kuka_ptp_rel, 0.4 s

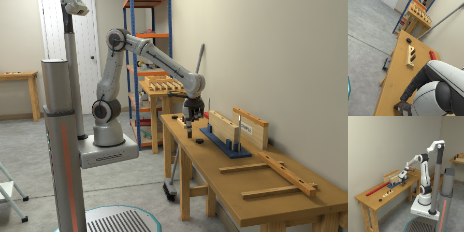R joints 46 9 115 13 85 -147, 429 -201 57, 0 0 -100, 50 87 0, 0, tips 21 55 176, 24 79 178, 9 61 99, -14 57 88, -30 56 79. Torso joints 383. Base. Camera -338 -1493 511, 45 86 -25, 88 -47 -2

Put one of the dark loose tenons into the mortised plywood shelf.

PTP_REL {A1 -0.04, A2 -2.81, A3 -1.61, A4 -0.58, A5 2.30, A6 4.96}
SET_middle({middle_x 0.0, middle_y 0.2, middle_z -3.3})
SET_ring({ring_x 0.2, ring_y 1.1, ring_z -3.7})
SET_little({little_x -0.8, little_y 1.0, little_z -2.4})
